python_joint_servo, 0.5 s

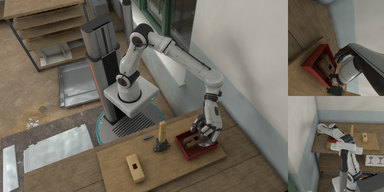R joints -17 14 100 -80 77 29, 634 -27 101, -20 -60 -77, 94 -35 3, 59, tips 21 26 177, 34 106 178, 9 107 178, -14 57 92, -31 56 82. Torso joints 325. Camera 812 -535 1031, -47 42 -78, 71 70 -4
arm.servo_j([-0.290, 0.251, 1.744, -1.394, 1.340, 0.503])
arm.gripper.move(0.059)
arm.move_thumb(0.021, 0.026, 0.177)
arm.move_index(0.034, 0.106, 0.178)
arm.move_middle(0.009, 0.107, 0.178)
arm.move_ring(-0.014, 0.057, 0.092)
arm.move_little(-0.031, 0.056, 0.082)
torso.move(0.325)

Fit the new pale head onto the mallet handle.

arm.servo_j([-0.239, 0.031, 1.756, -1.388, 1.458, 0.517])
arm.move_ring(-0.014, 0.057, 0.094)
arm.move_little(-0.030, 0.055, 0.085)
